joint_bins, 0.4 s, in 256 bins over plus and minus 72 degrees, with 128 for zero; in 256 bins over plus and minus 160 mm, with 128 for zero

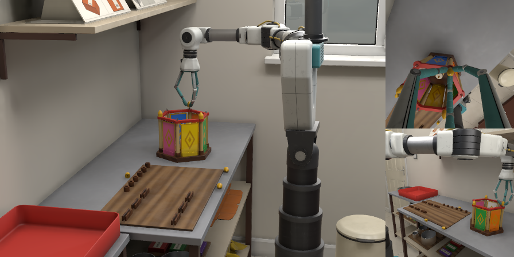R joints 91 70 -91 60 -89 86 -19, 560 -583 198, 3 1 -100, -99 -17 -3, 14, tips 0 -12 199, 12 7 199, -12 7 199. Torso joints 361. Base. Camera -194 1854 793, 28 -92 -27, -96 -29 -1

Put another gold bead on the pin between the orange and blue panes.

127 128 128 128 128 127 128 0 128 128 128 128 128 128 128 128 128 128 128 128 128
